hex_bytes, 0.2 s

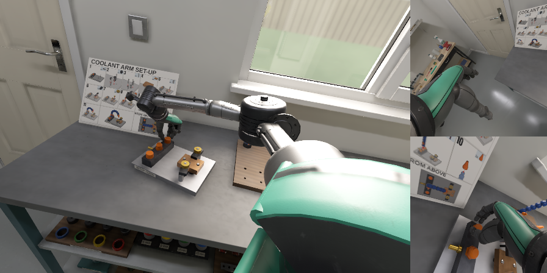R -95 417 617, 0 100 0, 51 -1 86, 19, tips 24 35 123, 24 69 126, 6 70 125, -10 40 62, -21 40 56. L -356 -1 225, 0 100 0, 80 0 -60, 96, tips 15 12 123, 21 -106 124, 4 -106 125, -13 -107 122, -28 -104 102. Base. Head -53 26. Camera 487, 8 53 84, 99 -15 0

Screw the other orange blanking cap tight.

7FD7FD8018108117CF68B7A77707F280C8307F57FD8107FD8008008008067F88148008008008008008000008008008008008008008008008008008008008008008007FF804801800800
